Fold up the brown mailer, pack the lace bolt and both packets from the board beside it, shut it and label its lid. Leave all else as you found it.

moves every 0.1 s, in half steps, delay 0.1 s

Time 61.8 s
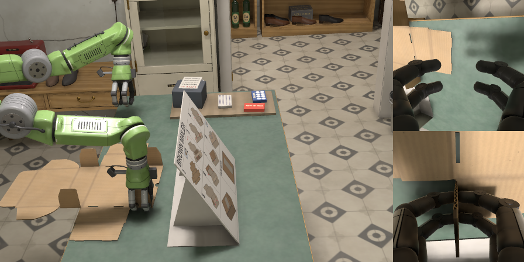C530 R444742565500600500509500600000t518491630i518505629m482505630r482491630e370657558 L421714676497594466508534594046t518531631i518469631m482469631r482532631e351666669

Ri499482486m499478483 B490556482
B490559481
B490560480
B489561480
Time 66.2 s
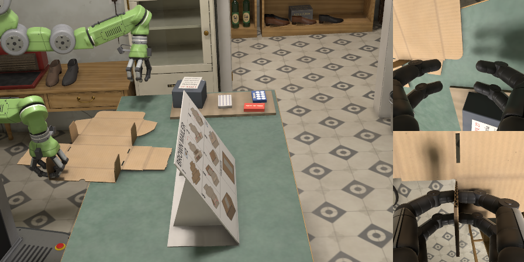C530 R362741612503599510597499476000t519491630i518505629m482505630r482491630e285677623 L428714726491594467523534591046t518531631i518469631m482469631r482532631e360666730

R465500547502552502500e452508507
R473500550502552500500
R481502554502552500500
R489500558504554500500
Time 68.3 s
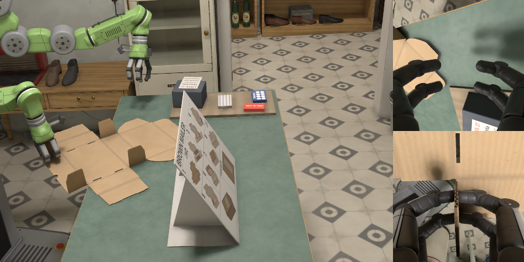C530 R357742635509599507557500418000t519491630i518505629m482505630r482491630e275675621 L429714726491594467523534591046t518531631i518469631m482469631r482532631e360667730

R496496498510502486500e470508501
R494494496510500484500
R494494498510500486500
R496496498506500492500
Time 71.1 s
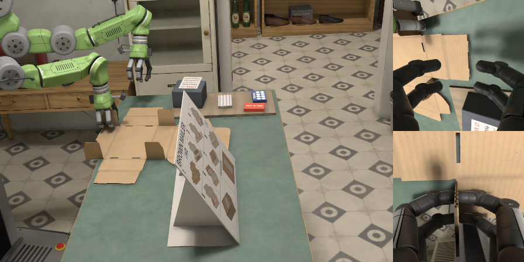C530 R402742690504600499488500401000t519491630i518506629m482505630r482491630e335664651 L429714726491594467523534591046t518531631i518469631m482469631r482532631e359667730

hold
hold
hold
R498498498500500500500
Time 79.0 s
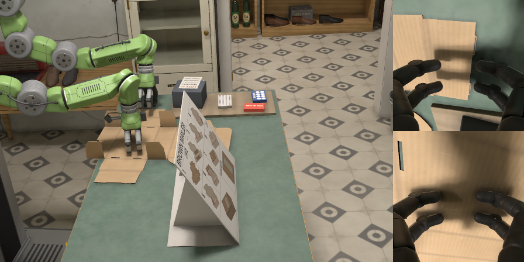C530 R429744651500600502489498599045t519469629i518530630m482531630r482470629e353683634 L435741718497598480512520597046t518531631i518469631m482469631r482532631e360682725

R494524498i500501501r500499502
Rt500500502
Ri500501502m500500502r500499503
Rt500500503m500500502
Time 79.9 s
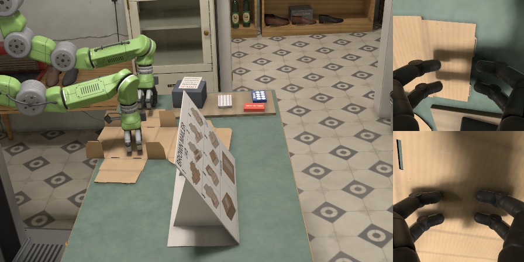C530 R429744651501600501489499599045t518470630i518530630m482531630r482470630e354683634 L435741718498598480512520597046t518531631i518469631m482469631r482532631e360682725

Ri500502503 L502500498
Rt500499504
L502504496498500500500
Rt500498503r500496503 L502512492
Rm500501501r500496503 L500512488
Rt501498503 L500506480500500502500
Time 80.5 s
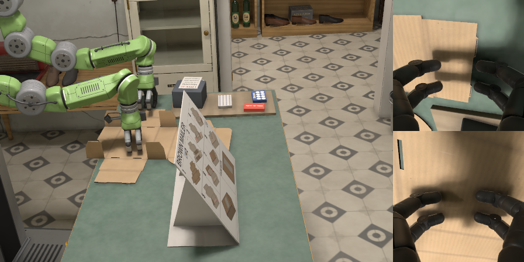C530 R429743651501600501488499599044t518470631i518530631m482531631r482470630e354682634 L435742717498598479512521597046t518531631i518469631m482469631r482532631e360683725

Rt501498503i500503502r500496503 L500498480498500502500r500499500
Rt501497503r500495503 L502492488494500500500i500503499m500503499r500498499
L502486492488500500500t500495499i500506498m500506498r500493498
L502480494484500502500
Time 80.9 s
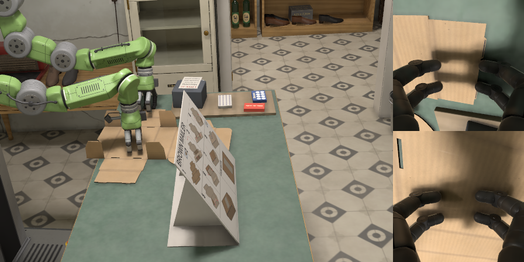C530 R429743651501600501488499599045t519469631i518530631m482530631r482469630e354682634 L435741715497597476512524596048t518535632i518470630m482470630r482534631e360682725

Rt500498503i500504502 L500472490480500504500
R492526498m500502501 L500466486474500502500t500494499i500502500m500502500r500492498
L500464478472500503500t500495499m500500501r500494498
Rt499498503i500505502 L499462472470500505500t500496500i500499501m500498501r500495499
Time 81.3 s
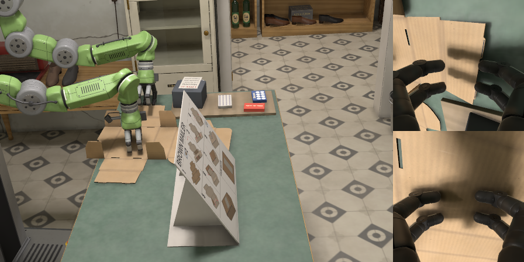C530 R429743651501600501488499599045t519469631i518530630m482530631r482469630e354682634 L435735715496592462512538592043t518534631i518475629m482475629r482532631e362679728

L497466464474500504500t500497501i500497501r500497500
Rm500503501 L495476458484500502500t500497500m500498501r500497500
L497488462i500497501m500498501
Rt500497502i500506502 L498500474494502502500r500499501
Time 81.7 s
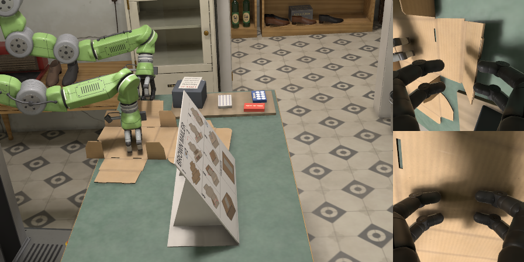C530 R429743651501600501488499599045t518469631i518530630m482530631r482469631e354682634 L434726709494586450511550586042t518531629i518472630m482472630r482530629e362676728

Rr500495503 Lm500498500
Li500499500
Lr500502502
Li500499500
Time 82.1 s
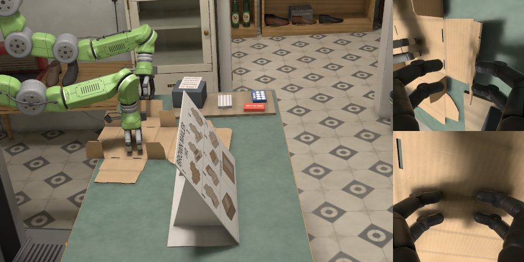C530 R429744651501600501488499599045t518469630i518531630m482531631r482469630e354682634 L434726707494586449511551585042t518529629i518471630m482471630r482528629e362675728

L500504498t500497500i500507498m500507498r500495500
Rt500497503 L502496506t500492499i500515495m500515495r500488497
L504492520500500500500t500492498i500515495m500514495r500487496
Ri500505503 L507490536502500500500t500492498i500512496m500511496r500489496
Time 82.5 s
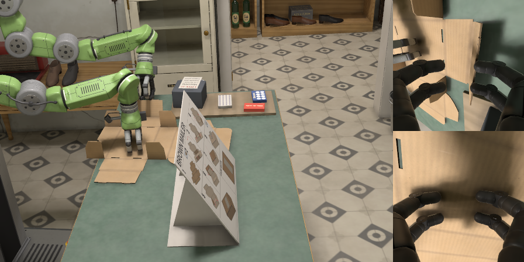C530 R429744651501600501488499599045t518470630i518531630m482531631r482469630e354682634 L434725709493585448511552585028t518524628i518480627m482480627r482521627e363675729

Rt500496503r500494504 L487490530510500504500t500493499i500508498m500508498r500492498
R492526498 L452486505522502512500t500504503i500496505m500496505r500504505
Rm500502501 L430482483528502517500t500501504i500499506m500499506r500501506
L424480473530502519500t500497503i500500505m500500505r500500505
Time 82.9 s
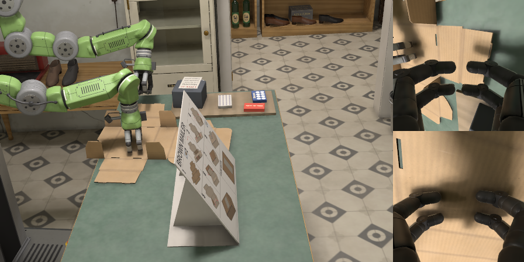C530 R429744651501600501488499599046t518469630i518531630m482531631r482469630e354682634 L428723713489590458509543590018t518521629i518486628m482485628r482515628e358672727

L438484477524504516500t500493500i500504501
L470494489t500493500i500505500m500505500r500495500
Rt500496503r500494504 L494500496t500494500i500505500m500505500r500495500
Li500505500m500505500r500495500
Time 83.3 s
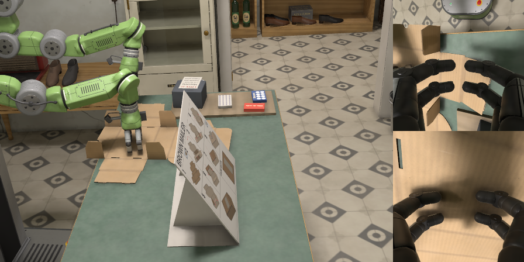C530 R429744651501600501488499599046t518469630i518531630m482531631r482469630e354682634 L417720710481594471508531595008t518513631i518489631m482488631r482512631e353669724

R502502500500500500500 L502500500500500500500t500496500i500505500m500505500r500495500
Lt500496500i500504500m500505500r500495500
R500504498i500504502m500499500 Lt500496500r500495500
Ri500502501r500496501 Lt500495500
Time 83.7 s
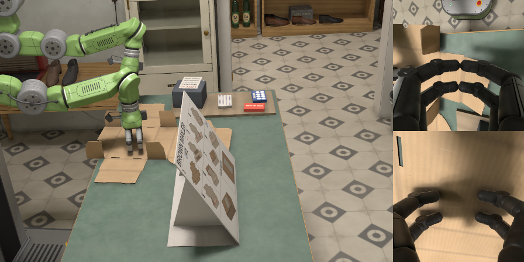C530 R430743651501600501488500599051t518467632i518534632m482533631r482467632e354682635 L418720710481594471507531595000t518508631i518494631m482493631r482507631e353669724

Rt500499500m500498499r500497501 L496500498t500495497i500509495m500509495r500492495
Rt500498500m500500499r500496502e500488498 L496500498t500492493i500515490m500515490r500486490
R490516498502500502500t500503499i500494499m500495499r500505499 L470498487506500504500t500496497i500508495m500509495r500492495
R486532496t500508497i500488497m500491497r500511497 L431496469514502510500t500499499i500503498m500504498r500496498
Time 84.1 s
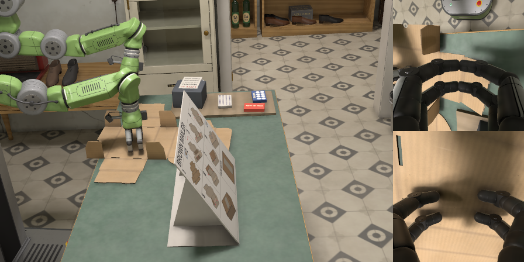C530 R430743651501600501488499599052t518466632i518534632m482531631r482466632e354680634 L417720710481594471507531595000t518506630i518496631m482495631r482506631e351668723

R482536496502500504500t500510497i500485496m500488496r500514496 L407498456516504512500
Rt500507498i500489496m500492497r500512496 L405502448514504512500t500499499i500503498e438498483
Rt500501501i500498500m500499500r500502500e496508498 L409512446512502514500i500503498e444512487
R490524500t500497503i500504502m500505502r500496502 L413522446510502514500m500503498r500497498e450512491
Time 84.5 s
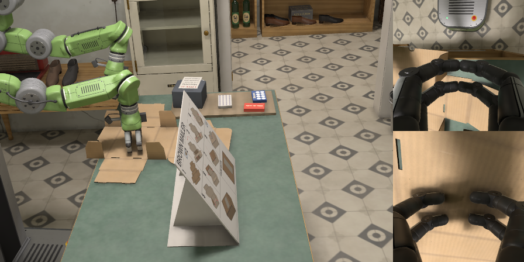C530 R429745651500600501488499599029t518476626i518521627m482520627r482479626e354681634 L398720701473595482507520598000t518508631i518495631m482494631r482506631e337668720

Rt500496504i500506503m500506503r500494503 L437548455506502508500m500503497r500497497
Rt500495504i500507503m500507503r500493503 L467576467502502500500
R490524500502500502500i500507503m500507503 L498568478500502496500
Ri500507503m500507503r500493503 L520534488498500494500i500502498m500503498r500497498
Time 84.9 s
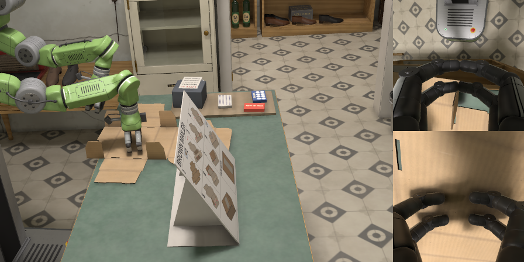C530 R429745651500600502488499599032t518475626i518523627m482523627r482477627e354681634 L386732692470595487508516598000t518508631i518495631m482494630r482506630e331677719

Rt500496504 L526504494498500494500t500499498
Ri500506503 L522488496498500494500
Rt500495504 L522478498500500494500t500499499
Ri500506503m500505503r500494504 L530470495i500503499m500502499r500498499
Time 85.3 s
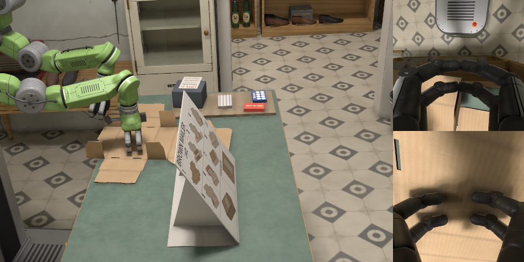C530 R429745651501600502488498599034t518474627i518524627m482525627r482476627e354681634 L391733691474595486509517598000t518508630i518495630m482495630r482506630e334677718

Rm500505503 L540468493500500496500
Rm500505503 L548470493498500494500m500501499r500499499e536478493
R490526496e494510498 L556474491498500494500r500499498e540474491
Re494512498 L560482491500500494500i500502498m500500499e546482489
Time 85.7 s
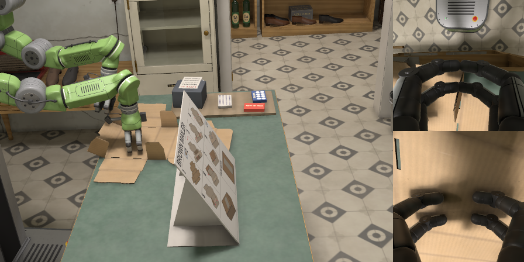C530 R429744651501600502488498599037t518473627i518526628m482526628r482474627e354680634 L399726690477596485509517598000t518508630i518495630m482495630r482506630e341673717

Re494508498 L560494491500500494500m500500499r500500499e546498489
Re494504498 L558504491m500499500e546506491
L552514493500500496500i500502499e542506491
Rr500495503 L544520493
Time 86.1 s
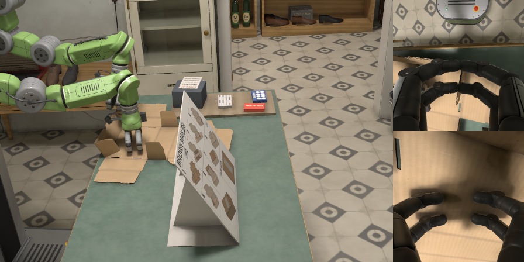C530 R429744651501600502488498599037t518473627i518526628m482526628r482475627e354681634 L412725688480597485510517598000t518508630i518495630m482493629r482506628e351672715

L532520495i500503499m500502499
L520518498i500502499
L510514498t500498499i500504498m500504498r500499501
Lt500493496i500512493m500513493r500490495
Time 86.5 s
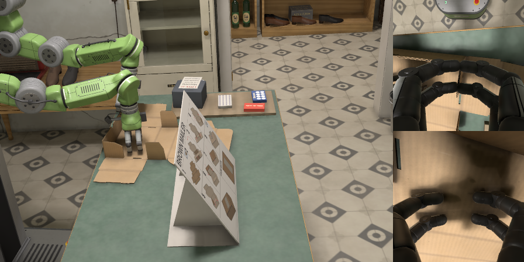C530 R429744651501600502488498599037t518473627i518526628m482526628r482475627e354681634 L418728688481597485510517598000t518507629i518495629m482492630r482506628e356673714

Lt500488493i500520487m500521486r500482488
Lt500486492i500522485m500522484r500480487
L498508498m500522484r500479487
L498496498i500522485m500523484
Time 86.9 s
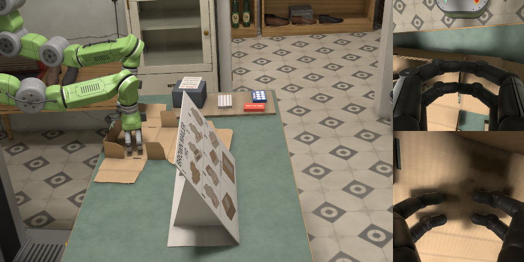C530 R429744651501600502488498599037t518473627i518526628m482526628r482475627e354681634 L418728688482597485510517598000t518506628i518496629m482494629r482505628e356673714

L498480498r500479486
L524464496500500492500i500521484r500479485
L560456491498500480500t500486491
L586466486496500476500r500478485
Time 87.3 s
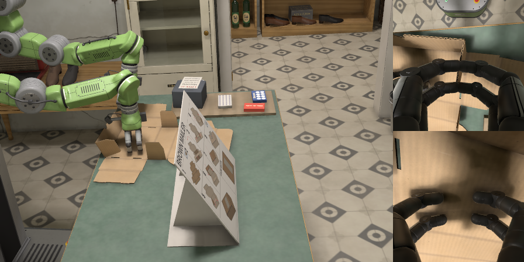C530 R429744651501600502488498599037t518473627i518526628m482526628r482475627e354681634 L422723687486598485511517598000t518506629i518496630m482495630r482505629e358671713

L598482486498500478500m500523484
L602494486498498480500
L602498486498498480500t500487491i500520484m500521484r500479484
L600498486498500480500t500492494i500515489m500516488r500484489
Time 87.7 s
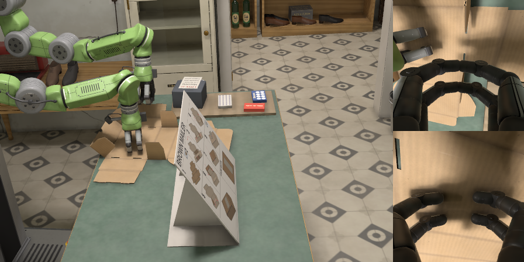C530 R429744651501600502488498599037t518473627i518526628m482526628r482475627e354681634 L444719684500598482513518598000t518506629i518496630m482495630r482505630e371668711

L600500486498500480500t500496497i500508494m500509493r500491494
L596514486498500480500t500501499i500502498m500503497r500497498
L590534488498500480500t500502500i500500499m500501498r500499499
L572560491500500484500i500500499r500499499
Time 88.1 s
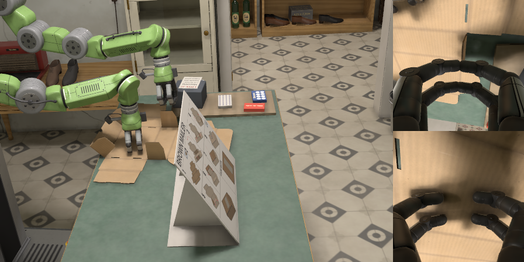C530 R429744651501600502488498599037t518473627i518526628m482526628r482475627e353681634 L465721681512597480516518597000t518508629i518496630m482494631r482505630e384663709

L548582493500498490500m500502498r500499499
L516566498t500499499i500502498m500503497r500498498
L488530502t500493496i500510493m500511492r500490493
L476500502t500489492i500516488m500517487r500484488
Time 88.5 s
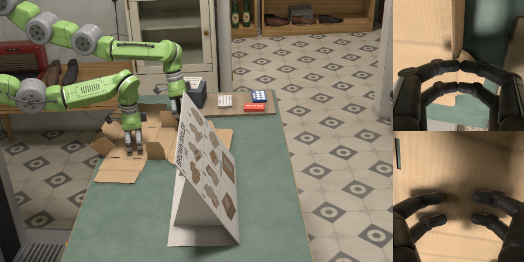C530 R429744651501600502488498599037t518474627i518526628m482526628r482475627e353681634 L473734681517597480516517597000t518509629i518495629m482493630r482506629e387664708

L476488500500500498500t500494496i500510494m500511493r500490494
L472482503500500498500t500499499i500503498m500504498r500497498
L466478503500500494500t500502501i500499501m500500501r500501501
L456478503500500490500i500498501m500499500
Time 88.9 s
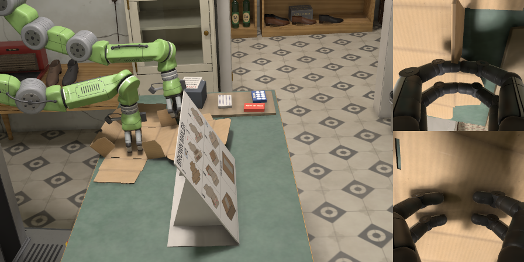C530 R429744651501600502488498599037t518474627i518526628m482526628r482475627e353681634 L469730681520596480516517597000t518508629i518496629m482494629r482506628e379670710

L448478505498502486500
L442486505498502482500i500500499m500502499r500499499
L440494507498500478500t500494496i500509494m500510493r500491493
L440502505498500474500t500488492i500516488m500518487r500483487
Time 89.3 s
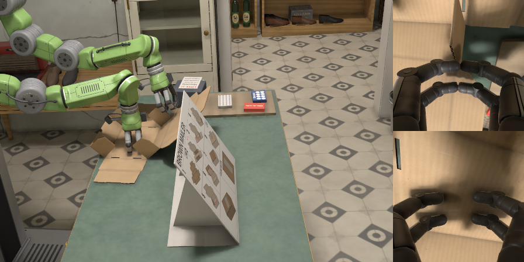C530 R429744651501600502488498599037t518474627i518526628m482526628r482475627e354681634 L459724682533592478519516597000t518509629i518495628m482493629r482506629e361681713

L442508505497500472500t500488491i500517487m500518485r500483486
L450514505495500472500t500493496i500511493m500512492r500489492
L460518505495500472500t500498499i500505497m500506496r500494497
L470520503498500474500t500508503i500492504m500492503r500508503
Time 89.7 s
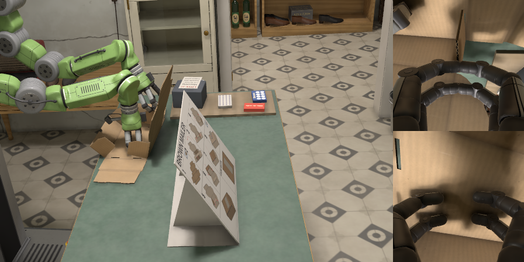C530 R429744651501600502488498599037t518474627i518526628m482526628r482475627e354681634 L448724684552582476522515596000t518507627i518496627m482495628r482506627e341691717

L480520500498500476500t500504503i500494504m500495503r500505503
L490516498498502484500i500495504m500496502r500505503
L496516498500502494500
Lt500498500i500498503m500500501r500500501
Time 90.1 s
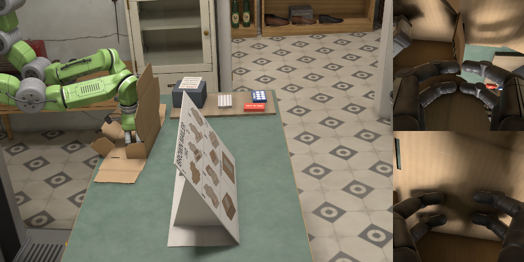C530 R429744651501600502488498599037t518474627i518526628m482526628r482475627e354681634 L445725684563573474524513596001t518511630i518494627m482490630r482511630e332694719

Lt500497500m500501500r500499500
Lt500497500i500494504m500497500r500502500
R490504496500502502500i500504503m500505503 Lt500497500i500494504m500498500
R490476496500506502500t500494505i500506504m500506504r500493505 L500512500t500497500i500495504r500501500
